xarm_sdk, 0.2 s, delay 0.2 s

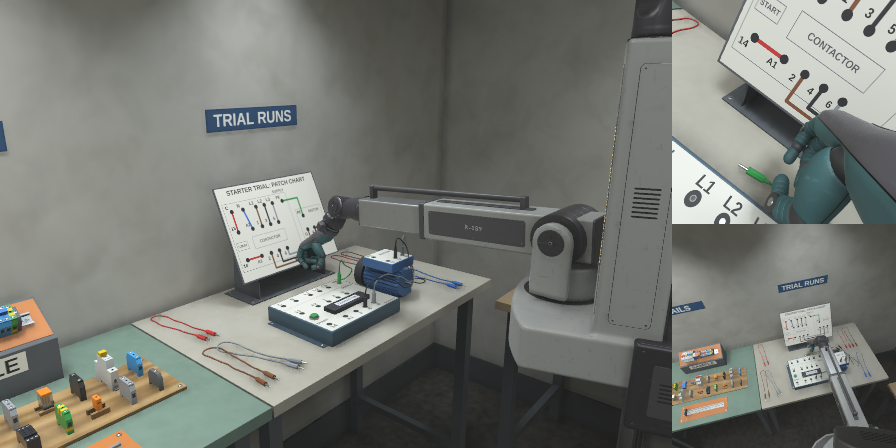R 783 -194 92, -8 19 -98, 98 -18 -12, 1, tips 18 33 104, 19 62 104, 7 36 87, -9 31 78, -18 33 71. Base. Camera 34 1213 667, 41 -88 -26, -91 -42 -1
arm.set_servo_cartesian([783.5, -194.3, 92.3, -173.3, -9.9, 78.1])
arm.set_gripper_position(9)
arm.move_thumb(17.7, 33.2, 104.4)
arm.move_index(18.6, 62.5, 104.3)
arm.move_middle(6.5, 36.0, 87.0)
arm.move_ring(-8.6, 31.4, 78.5)
arm.move_little(-18.5, 32.6, 70.7)
base.move(0.0, 0.0, 0.0)

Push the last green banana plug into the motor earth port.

arm.set_servo_cartesian([780.5, -231.8, 39.2, -171.8, -15.9, 89.1])
arm.set_gripper_position(13)
arm.move_thumb(17.8, 32.4, 104.4)
arm.move_index(18.5, 62.3, 104.4)
arm.move_middle(6.5, 35.9, 86.3)
arm.move_ring(-8.3, 31.3, 78.2)
arm.move_little(-17.4, 32.5, 70.3)
base.move(-0.2, 0.1, 0.0)
